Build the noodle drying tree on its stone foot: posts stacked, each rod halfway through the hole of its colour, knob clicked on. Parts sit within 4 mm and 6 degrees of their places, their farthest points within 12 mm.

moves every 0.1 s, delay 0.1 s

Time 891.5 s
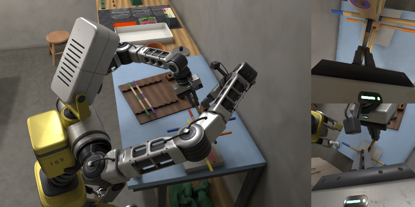C542 R547673446457584532559500581008e527646374 L544697465540591490410537478010e467663517

L503501491
hold
hold
hold
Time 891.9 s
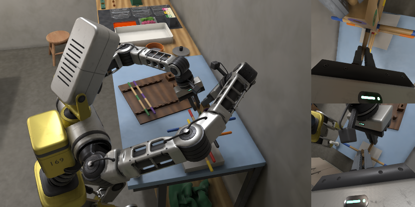C542 R547673446457584532559500581008e527646374 L545697462540591490410537478010e469663514

L500500501500500500516
hold
L501500500
hold
L500499500e498495501
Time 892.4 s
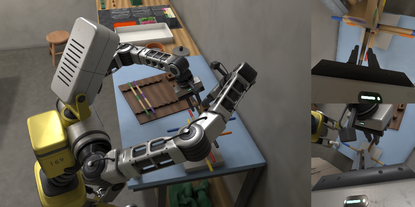C542 R547673446457584532559500581008e527646374 L545697462540591490410537478026e469663514

L498496502
L492491507500499501500
L485488514500499503500
L477489522501498504500
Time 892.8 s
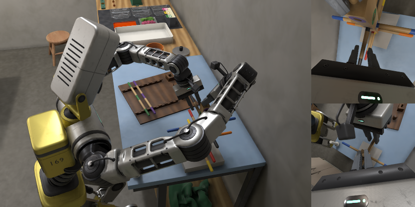C542 R547673446457584532559500581008e527646374 L543695463540591490410537477026e468661515

L470496530502497506500
L465505535502496507500
L463513536501496507500
L463519536501496508500e470507528
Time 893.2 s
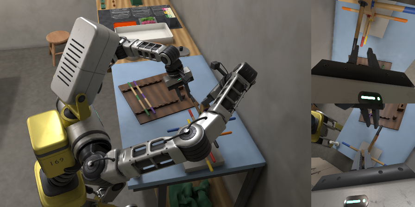C542 R547673446457584532559500581008e527646374 L531693475534594493408531474026e460660524

L463523536501496508500
L464525534501496508500
L465528533501496508500
L465529533501496508500
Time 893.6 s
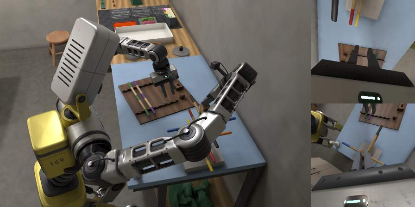C542 R547673446457584532559500581008e526646374 L515701490524597496407522469026e447665536

L465530532502496508500
L466531531501496508500e468510514
L468533530501496508500
L469535528501496508500
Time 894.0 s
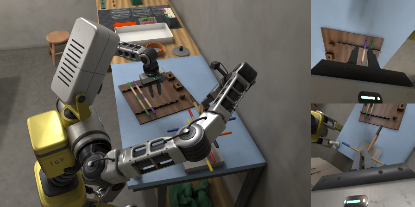C542 R547673446457584532559500581008e526646374 L500714503513599499408512464026e433670543

L472536526501496508500
L477534521500497507500
L484531515500498505500
L490523509501499503500
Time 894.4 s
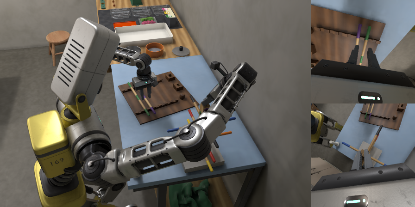C542 R547673446457584532559500581008e526646374 L488729514503600500409502459026e422676546

L496514504501499502500
L499506501
L501502500
hold
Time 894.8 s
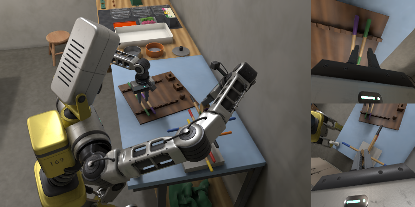C542 R547673446457584532559500581008e526646374 L485736516499600500409500458026e420679547

hold
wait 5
L501503500
L501508500
L501514500
